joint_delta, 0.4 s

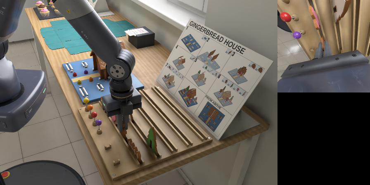R joints 7 47 96 0 38 52, 482 -52 47, 0 0 -100, 86 51 0, 7. Torso joints 521. Base. Camera 578 -691 620, -6 82 -57, 100 8 1

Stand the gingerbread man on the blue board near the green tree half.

R500468499500533501499
